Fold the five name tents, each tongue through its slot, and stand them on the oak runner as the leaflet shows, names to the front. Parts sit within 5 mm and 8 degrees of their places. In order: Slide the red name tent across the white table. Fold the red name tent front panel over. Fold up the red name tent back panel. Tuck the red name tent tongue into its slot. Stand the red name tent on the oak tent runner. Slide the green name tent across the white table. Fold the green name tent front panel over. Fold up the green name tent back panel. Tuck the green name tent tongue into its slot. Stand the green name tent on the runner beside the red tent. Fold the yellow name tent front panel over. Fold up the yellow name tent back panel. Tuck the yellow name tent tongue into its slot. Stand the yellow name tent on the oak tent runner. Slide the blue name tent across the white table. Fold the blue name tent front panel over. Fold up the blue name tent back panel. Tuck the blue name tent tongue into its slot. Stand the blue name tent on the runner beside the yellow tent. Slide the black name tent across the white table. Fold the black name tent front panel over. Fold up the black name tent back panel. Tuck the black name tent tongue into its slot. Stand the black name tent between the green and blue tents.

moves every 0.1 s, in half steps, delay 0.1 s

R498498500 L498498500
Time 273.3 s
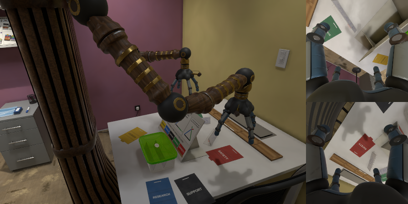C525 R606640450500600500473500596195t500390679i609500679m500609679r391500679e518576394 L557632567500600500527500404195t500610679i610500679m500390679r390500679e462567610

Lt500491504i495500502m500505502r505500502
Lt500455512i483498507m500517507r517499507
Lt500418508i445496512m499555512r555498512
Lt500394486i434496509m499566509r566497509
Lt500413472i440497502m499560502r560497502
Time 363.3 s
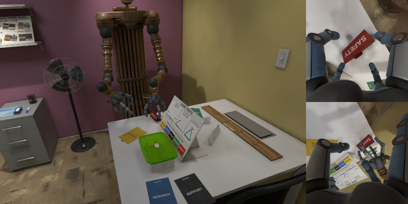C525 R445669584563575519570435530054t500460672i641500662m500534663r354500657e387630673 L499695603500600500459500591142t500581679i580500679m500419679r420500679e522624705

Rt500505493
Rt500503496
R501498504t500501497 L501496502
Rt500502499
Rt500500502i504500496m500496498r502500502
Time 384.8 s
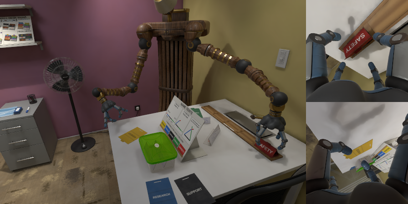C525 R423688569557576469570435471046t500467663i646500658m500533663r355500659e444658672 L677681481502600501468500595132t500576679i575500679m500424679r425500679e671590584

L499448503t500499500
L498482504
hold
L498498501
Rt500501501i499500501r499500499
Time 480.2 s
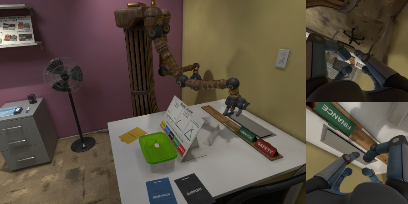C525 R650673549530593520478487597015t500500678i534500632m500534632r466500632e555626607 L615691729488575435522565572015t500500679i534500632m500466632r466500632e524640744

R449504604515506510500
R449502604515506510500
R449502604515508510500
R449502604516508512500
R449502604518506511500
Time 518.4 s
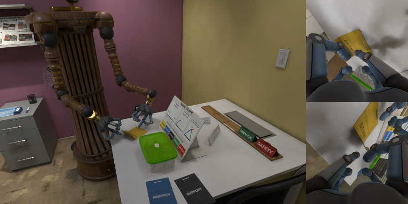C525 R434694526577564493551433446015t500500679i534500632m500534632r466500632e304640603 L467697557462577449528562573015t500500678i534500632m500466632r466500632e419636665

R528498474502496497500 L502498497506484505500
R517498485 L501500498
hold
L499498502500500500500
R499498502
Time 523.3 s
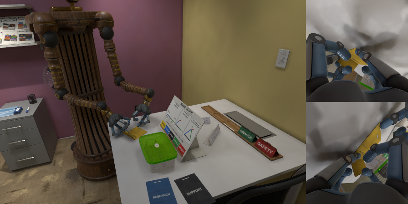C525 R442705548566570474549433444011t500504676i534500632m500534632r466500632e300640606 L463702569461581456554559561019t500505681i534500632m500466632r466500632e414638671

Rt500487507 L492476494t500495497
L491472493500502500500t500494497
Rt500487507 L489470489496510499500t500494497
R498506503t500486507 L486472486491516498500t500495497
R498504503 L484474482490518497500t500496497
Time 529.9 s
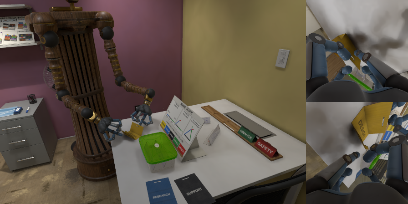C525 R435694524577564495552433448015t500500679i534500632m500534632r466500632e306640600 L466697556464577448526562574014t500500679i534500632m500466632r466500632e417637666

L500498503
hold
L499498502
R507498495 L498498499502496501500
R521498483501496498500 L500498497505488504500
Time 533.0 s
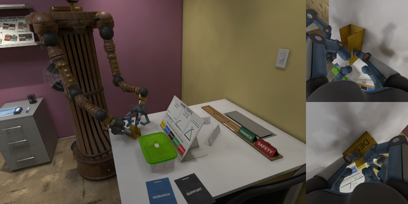C525 R449695534549576543551435556014t500500679i534500632m500534632r466500632e344632580 L460695548476580445476550583015t500500679i534500632m500466632r466500632e411638668

R504506508 L492502494
R502502504
hold
R499498502
hold
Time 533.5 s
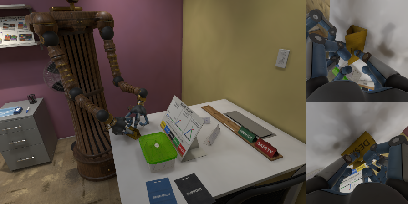C525 R450696535549576543551435556015t500500679i534500632m500534632r466500632e344632581 L460695547476580445476550583015t500500679i534500632m500466632r466500632e411638668

Lt500501501
hold
R499498502
Lt500502501
hold
Lt500502501
hold
Lt500501500
R499500504 Lt500501500
R501500506 Lt500500499
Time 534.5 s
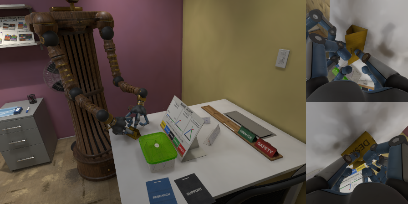C525 R450696535549576543551435556015t500500679i534500632m500534632r466500632e344632581 L460695547476580445476550583017t500502680i534500632m500466632r466500632e411638668

R502500504 Lt500498498
hold
hold
Lt500500501
Lt500501501
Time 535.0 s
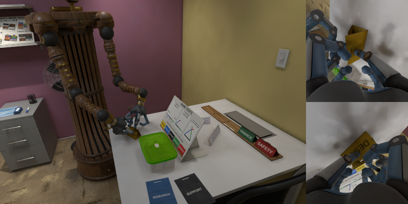C525 R450696536549576543551435556015t500500679i534500632m500534632r466500632e344632581 L460695547476580445476550583015t500501678i534500632m500466632r466500632e411638668

R499500502 Lt500498499
Lt500499499
hold
Rt500499501 Lt500499500
Lt500498499
Lt500499500
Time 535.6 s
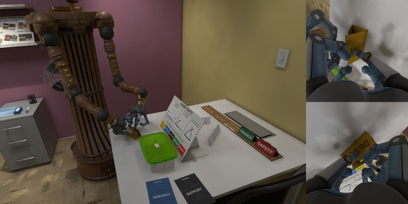C525 R450697536549576543551435556015t500500679i534500632m500534632r466500632e344632581 L460695547476580445476550583013t500499678i534500632m500466632r466500632e411638668

Rt500498501
Lt500501501
Rt500498501 L497500500
L496502499
Lt500501501
L497500498
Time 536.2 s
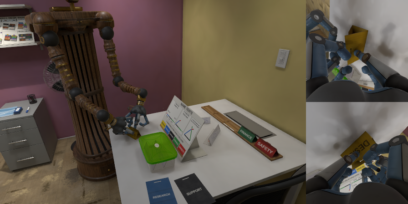C525 R450697536549576543551435556016t500498680i534500632m500534632r466500632e344632581 L459695547476580445476550583014t500499679i534500632m500466632r466500632e411638668

Rt500499500 L497500498t500502501
L497502498t500497498
Rt500500499 L496502499t500498498
R500500503t500501499 L496502499t500502501
L496502499t500504502
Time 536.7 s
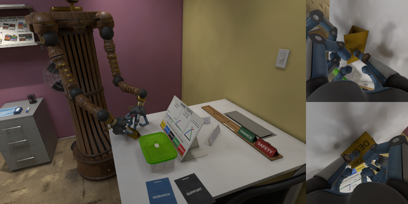C525 R450697536549576543551435556016t500498679i534500632m500534632r466500632e344632581 L459696546476580445476550583013t500498678i534500632m500466632r466500632e411638668

hold
R500500503t500501499 L496502499t500503501
Rt500502499 Lt500503501
L499500502
R496494499 L503494505
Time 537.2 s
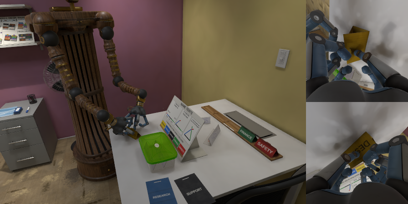C525 R451697536549576543552435556016t500499679i534500632m500534632r466500632e344632581 L459696546476580445476550583015t500500678i534500632m500466632r466500632e411638668

R492490494t500502499 L509488512
R484486485t500501500 L517486521t500500501
R477484474t500500501 L524492531t500499500
R466498463e506496489 L532504540t500498499
R459512455 L538514545
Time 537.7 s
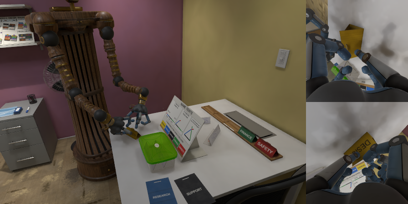C525 R446694531549576542551435556014t500500679i534500632m500534632r466500632e343632580 L463695551476580445476550583016t500501679i534500632m500466632r466500632e411638669

R472512471 L525512530
L507504511
hold
L499496502
hold
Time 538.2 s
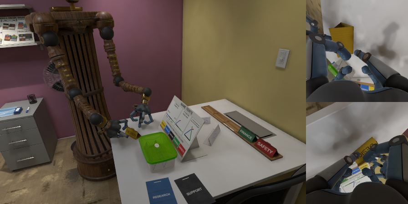C525 R442697526549576543551435556014t500500679i534500632m500534632r466500632e343632578 L468697556476580445476550583015t500500679i534500632m500466632r466500632e412638670

hold
R499474502 L499472502
R497448498 L497448500503498500500
R484436488 L489442491511490499500
R467438474 L482450481521480499500
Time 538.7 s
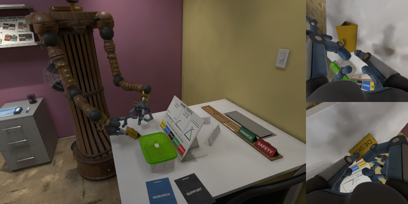C525 R440688525549576542552435556014t500500679i534500632m500534632r466500632e342632578 L467688556478582447473547584015t500500679i534500632m500466632r466500632e411638670

R448446456 L477464471530472498500
R433454442 L473476466534468499500
R426456436 L472484465535466497500
R424456435 L473484466537466496500
R424458438 L472484468537466499500
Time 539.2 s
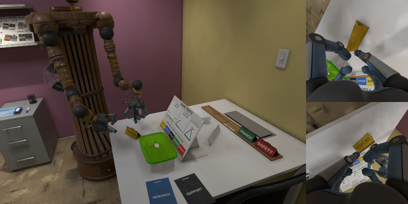C525 R423674510550576542551435556014t500500679i534500632m500534632r466500632e340631573 L461682548494595471448522583015t500500679i534500632m500466632r466500632e415635658

R431460443 L472484468537466499500
R457474464 L473486466537466499500
R486490489 L476486469534468499500
L485488483521480499500
hold
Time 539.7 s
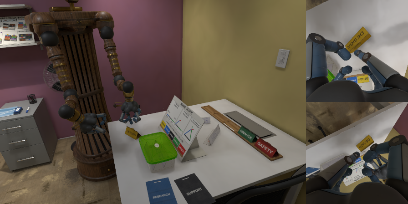C525 R413669502549576543551435556014t500500679i534500632m500534632r466500632e339630568 L454679540500600500426500567015t500500679i534500632m500466632r466500632e420627638

hold
hold
hold
hold
Lt500506503i501500505m500499505r499500505
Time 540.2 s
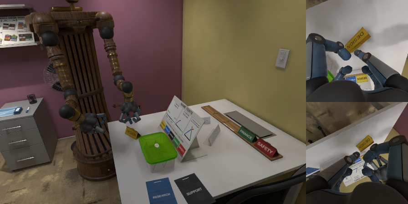C525 R413669502549576543551435556014t500500679i534500632m500534632r466500632e339630568 L454679541500600500426500567015t500500679i534500632m500466632r466500632e420627638

Lt500532511i512500525m500488525r488500525
Lt500571511i540500544m500460544r460500544
Lt500583501i559500538m500441538r441500538
Lt500572489i555500519m500445519r445500519
hold
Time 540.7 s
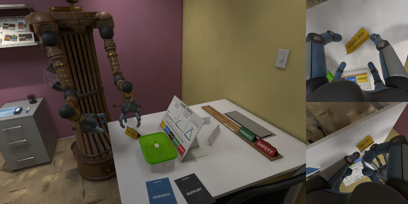C525 R413669502549576543551435556014t500500679i534500632m500534632r466500632e339630568 L454679541499600500426500567164t500592686i592500680m500408681r408500681e420627638

Lt500518493i518500498m500482498r482500498
Lt500506497
Lt500503499i505500499
hold
Lt500499500
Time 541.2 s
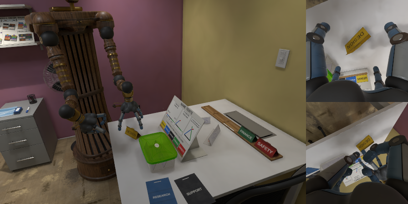C525 R413669502549576543551435556014t500500679i534500632m500534632r466500632e339630568 L454679541500600500426500567195t500611679i610500679m500390679r391500679e420627638

L500506503t500489500i494500500m500506500r506500500
L500518503t500487500i488500500m500511500r512500500
L500526503t500489500i488500500m500512500r512500500
L500526503t500493500i489500500m500511500r511500500
L500524500t500495500i489500500m500511500r512500500
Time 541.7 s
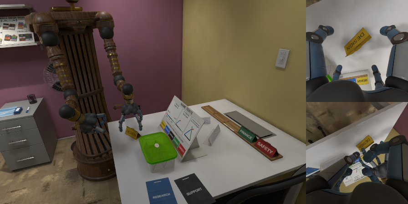C525 R413669502549576543551435556014t500500679i534500632m500534632r466500632e339630568 L455684541499600500426499567172t500596679i596500679m500404679r405500679e420627638

L499524502t500496500i489500500m500511500r512500500
L500520503500500497500t500494500i489500500m500511500r511500500
L500516503t500493500i496500500m500504500r505500500
L500514503t500492500i496500500m500504500r503500500
L500514503t500499500i499500500m500502500
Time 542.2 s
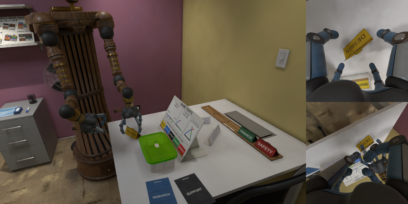C525 R413669502549576543551435556014t500500679i534500632m500534632r466500632e339630568 L455690541501600500426500567149t500586679i583500679m500417679r418500679e420627639

L500512503t500497500i488500500m500512500r512500500
L500512503t500500499i498500500m500501500r501500500
L499512502t500497500i498500500m500501500r501500500
L499512502t500497500i504500500m500496500r495500500
L500508503
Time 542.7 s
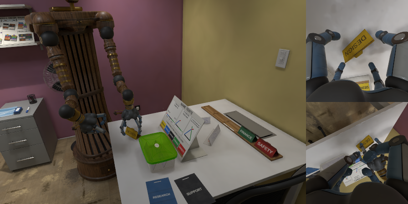C525 R413669502549576543551435556014t500500679i534500632m500534632r466500632e339630568 L454694540501600500426500567142t500582679i578500679m500421679r422500679e419628639

hold
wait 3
Lt500496500i498500500m500502500r502500500
Lt500494500i496500500m500504500r505500500
Li496500500m500504500
Lt500497500i495500500m500505500r505500500
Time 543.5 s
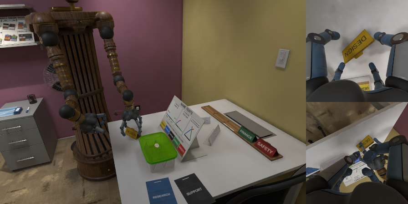C525 R413669502549576543551435556014t500500679i534500632m500534632r466500632e339630568 L455694541501600500426500567135t500576679i578500679m500422679r423500679e419628639

Lt500498500i495500500m500505500r505500500
Lt500496500i495500500m500505500
Li496500500m500504500r504500500
Lt500496500i496500500m500505500r505500500
Lt500495500i495500500m500506500r505500500
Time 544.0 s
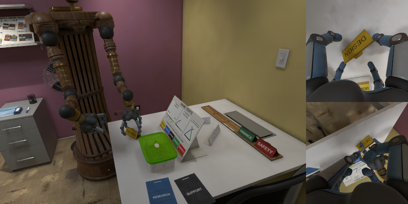C525 R413669502549576543551435556014t500500679i534500632m500534632r466500632e339630568 L455694541501600500426500567127t500573679i571500679m500427679r429500679e419628639

Lm500507500r504500500
Lt500495499i497500499m500507499r503500499
Lt500496500i500500499m500505500r501500500
Lt500497500i502500500m500504500r499500500
Lm500503500r497500500
Lt500498500i502500501
Li502500500m500503500
Lr498500500
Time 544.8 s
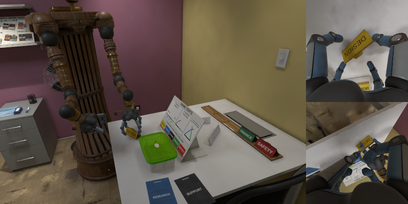C525 R413669502549576543551435556014t500500679i534500632m500534632r466500632e339630568 L455694541501600500426500567126t500573679i570500679m500427679r431500679e419628639

L499494502r500501500
L499472502t500496500i498500500m500505500r501500500
L502446504i497500500m500507500r503500500
L509430515t500495500i497500500
L518428529t500496500i499500500m500506500r501500500
L535452558t500497500i501500500m500504500r499500500
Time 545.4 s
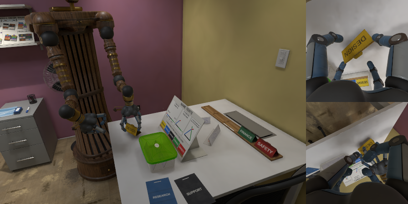C525 R413669502549576543551435556014t500500679i534500632m500534632r466500632e339630568 L456682542501600499426501567126t500572679i568500679m500427679r433500679e420628640

L553480588i502500500r498500500
L562494602t500498499m500503499
L563496604i502500500r498500500
L562498602t500498500m500503500
L560498601
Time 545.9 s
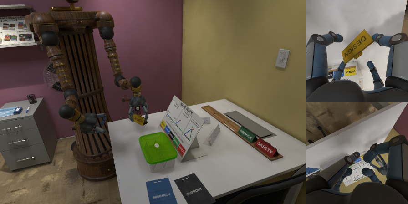C525 R413669502549576543551435556014t500500679i534500632m500534632r466500632e340630568 L471677566501600499426501567126t500573679i569500679m500427679r431500679e419634655

L560498601
R499498502 L562498600t500497500i499500500m500506500r501500500
L563498601t500496500i497500500m500507500r503500500
L563496601
L560496601
